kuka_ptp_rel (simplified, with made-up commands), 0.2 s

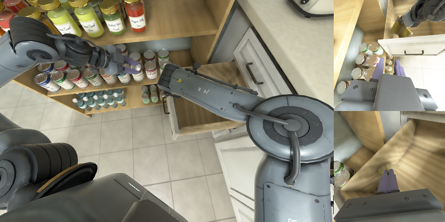R joints 107 -18 -119 75 -69 -26 11, 604 112 682, 78 -7 -63, -10 -100 -1, 2. L joints 100 97 -83 135 -57 4 70, 440 336 791, 62 -38 -69, -75 -55 -37, 30. Torso joints 316. Base. Head 31 69. Camera 208 29 1183, 31 19 -93, 52 -85 0

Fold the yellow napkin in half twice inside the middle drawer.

R: PTP_REL {A1 -4.38, A2 0.03, A3 0.81, A4 -2.97, A5 -1.64, A6 -2.23, A7 -0.52}
R: GRIP(0.0)
L: PTP_REL {A1 -0.19, A2 0.10, A3 -0.26, A4 0.05, A5 0.33, A6 -0.22, A7 -0.20}
SET_torso({t1 2.0})
